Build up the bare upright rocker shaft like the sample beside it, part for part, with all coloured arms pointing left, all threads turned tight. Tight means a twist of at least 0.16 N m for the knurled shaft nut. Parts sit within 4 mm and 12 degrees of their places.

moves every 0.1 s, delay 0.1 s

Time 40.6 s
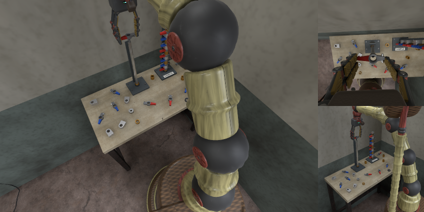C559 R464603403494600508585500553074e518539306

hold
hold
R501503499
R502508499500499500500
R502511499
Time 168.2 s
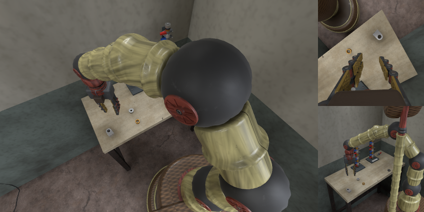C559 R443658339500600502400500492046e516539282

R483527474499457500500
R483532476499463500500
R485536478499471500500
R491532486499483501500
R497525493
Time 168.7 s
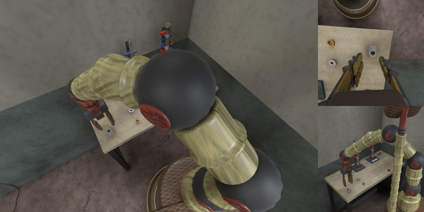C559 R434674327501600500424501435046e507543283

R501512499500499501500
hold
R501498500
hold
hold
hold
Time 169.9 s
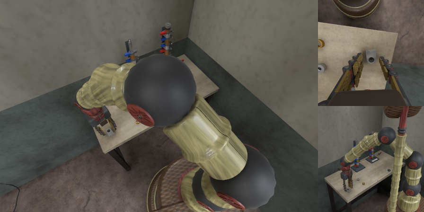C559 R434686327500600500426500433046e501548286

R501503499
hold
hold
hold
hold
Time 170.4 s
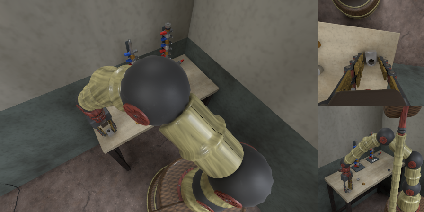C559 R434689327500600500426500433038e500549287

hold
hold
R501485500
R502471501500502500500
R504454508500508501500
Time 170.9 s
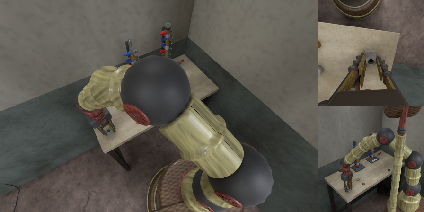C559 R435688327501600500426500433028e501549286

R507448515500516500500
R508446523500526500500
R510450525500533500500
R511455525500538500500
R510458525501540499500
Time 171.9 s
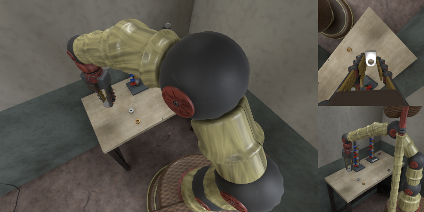C559 R442645348500600501404500529028e515538284

R513464529501541499500
R513464530501540500500
R513465531500540500500
R514466532500540500500
R514468532500541500500
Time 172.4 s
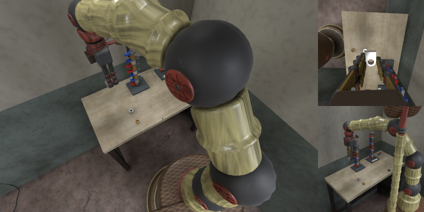C559 R447627363501600501446500584028e517537288

R514469532500541500500
R515470532500541500500
R515471533500540500500
R515472534500540500500
R516474534500541500500e495514526
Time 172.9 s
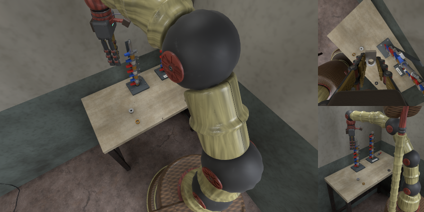C559 R453612380501600500514500599028e516538297

R517475534501541500500
R517477535501539500500
R517478537501534501500
R517486534500526501500
R515494529500517500500
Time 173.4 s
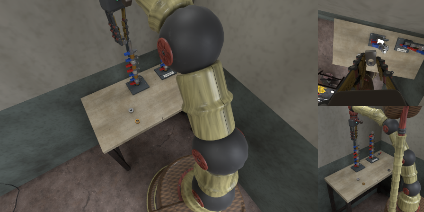C559 R460600398500600500573500569028e514543309

R510502518501509500500
R505506508501504500500
R503505500
hold
hold
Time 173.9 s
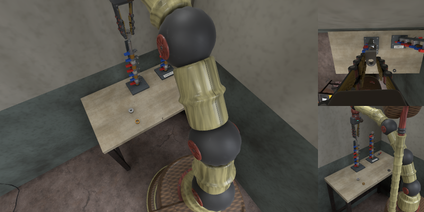C559 R464601406500600500583500555028e514546315

hold
R500503500
R500508499
R501511499
R502510499
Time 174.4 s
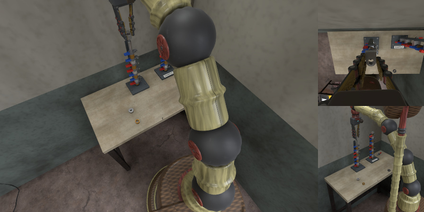C559 R464602406500600500583500555028e514547315

R502509499
R501508499
R501505499
hold
hold
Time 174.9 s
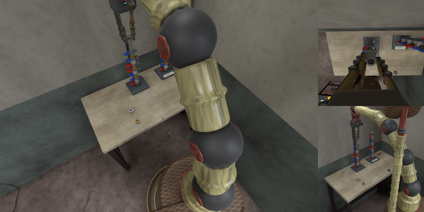C559 R464608406499600500583501555028e514547315

hold
R502505499
R502513499
R502521499
R501522499
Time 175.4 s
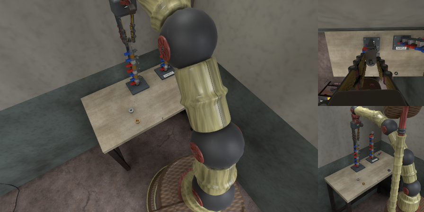C559 R464612406499600500583501555028e514547314

R501518499
R501512499500500500511
R501505499
R501502499
hold
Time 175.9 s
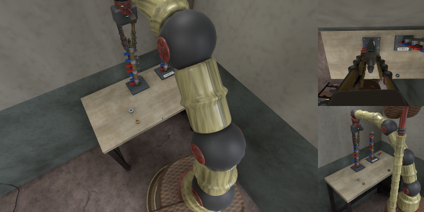C559 R464619406500600500583500555028e514547314

hold
hold
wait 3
R507489491
R512481483501500500494
R520478477501501500500
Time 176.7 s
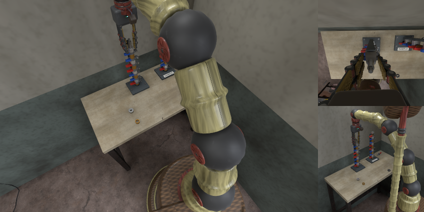C559 R464619405500600499583500555039e515547313

R527485477500503500500
R540499481500506500500
R550510485500510500500
R558520489501515501500
R559525493502519501500
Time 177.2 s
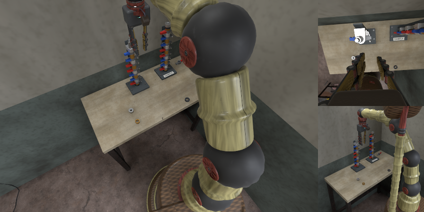C559 R480615396499600501587500549033e525538301

R558531498502521500500
R555533502502523500500
R554535507502523500500
R553535510502524499500
R552536513502524499500
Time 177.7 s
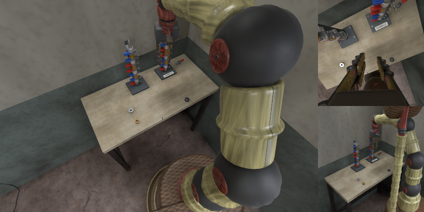C559 R508631397498600505599501515033e534536295

R550537517501524499500
R549537521501523499500
R547537525501524499500
R543536530501524499500
R540535535500524500500
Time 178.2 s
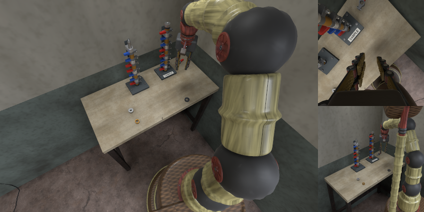C559 R532650406501600506596500474033e539542305

R535534542499524500500
R529532547499525500500
R521528553499526501500
R514523556499526501500
R505517558499524501500
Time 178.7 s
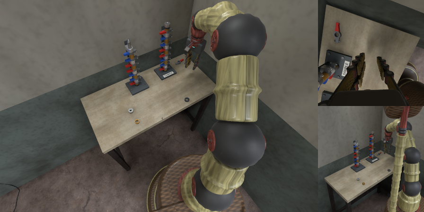C559 R547667427503600503576500436033e544557329

R497512557499523501500
R489507555500519502500
R483505552501515502500
R482505542501510501500
R483507531501506500500
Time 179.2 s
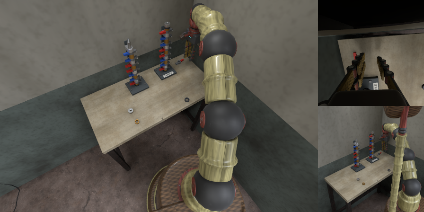C559 R546674455500600499548499412033e545582353

R488510517501503500500
R493513507
R497511500
hold
R499499499
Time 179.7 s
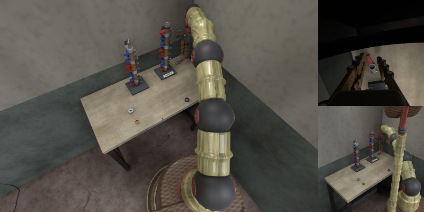C559 R541680464500600499543499410033e543595360

hold
hold
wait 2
R498497498
R498497497
hold
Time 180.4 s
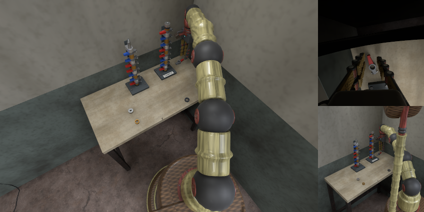C559 R541680464500600500543500410033e542595360

hold
hold
R498500499500497500500
R497501500500494500500
R497503501500492500500
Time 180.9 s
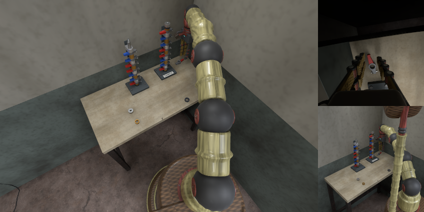C559 R540680464500600500545500411033e542595360

R497506501501492500500
R498513500
R499520498500498500500
R500518498
R500511499500500500474
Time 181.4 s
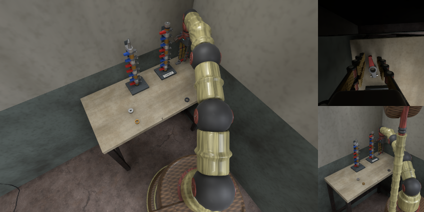C559 R540687465500600500553500415033e542598361

R499502499
R499500497
hold
hold
hold
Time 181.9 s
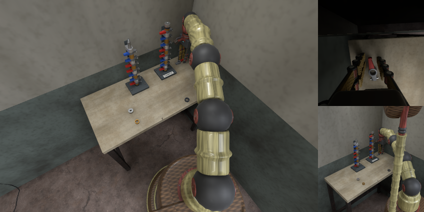C559 R540689465500600500553500415029e542600362

hold
R500498499
hold
hold
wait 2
R500483498
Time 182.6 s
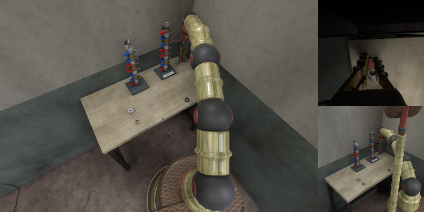C559 R540690465500600500553500415013e542600361

R500466497
R500446495
R500439491499499501500
R500434485499497502500
R500433480498493503500
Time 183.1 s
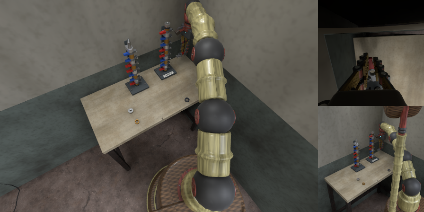C559 R540669463499600500553500415013e542592359

R500435473498486503500
R499438469497479503500
R497444465496472503500
R495448463496467502500
R492454462496463502500
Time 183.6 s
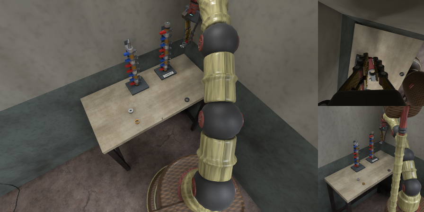C559 R539640449495600495578500437013e543573349

R490456460496461502500
R487460458496461501500
R484462457497461500500
R479465457497461500500
R476467456498461500500
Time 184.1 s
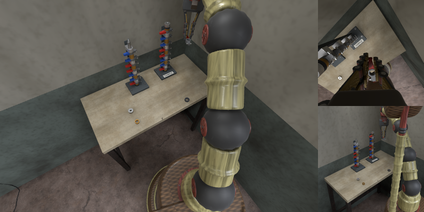C559 R534620429500599488600500498013e540557335

R473470456499461500500
R470472457500461500500
R467475458500461500500
R463479460501460501500
R460482463501460502500
